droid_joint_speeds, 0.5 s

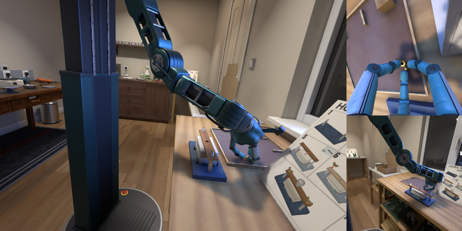R joints 22 28 44 71 -74 77, 572 -16 31, 25 39 -88, -48 -74 -47, 18, tips 0 -17 153, 15 9 152, -15 9 152. Torso joints 765. Base. Camera 463 -604 309, -28 92 -29, 94 32 9

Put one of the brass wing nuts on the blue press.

[0.00, 0.00, 0.00, 0.00, 0.00, 0.00, 0.96, 0.000, -0.030, 0.000, -0.029, -0.018, -0.013, 0.029, -0.018, -0.013, 0.000, 0.000, 0.000, 0.000]
